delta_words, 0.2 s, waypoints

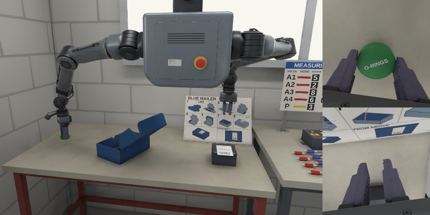R 397 397 1379, 0 100 1, 99 0 -11, 23. L -587 533 1359, 0 100 0, -58 0 82, 55. Base. Camera 599, 0 26 97, 100 0 0

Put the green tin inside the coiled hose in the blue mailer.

R right 0 L right 0 tipaway 0 close 10 B497498500
